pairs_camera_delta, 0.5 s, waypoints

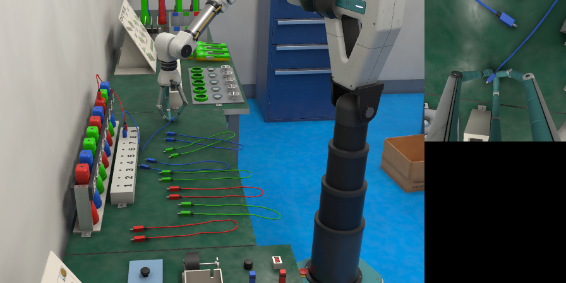R -156 -83 2039, 0 89 46, -97 -12 23, 5, tips 0 -13 198, 4 5 197, -5 6 197. Base. Camera 863, 0 -89 -45

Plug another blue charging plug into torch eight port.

position x=+0 y=+0 z=+0 grip=+1 thumb thumb_x=+0 thumb_y=+16 thumb_z=-5 index index_x=-14 index_y=-15 index_z=-8 middle middle_x=+11 middle_y=-14 middle_z=-6 | base forward=+0 left=+0 turn_left=+0.0
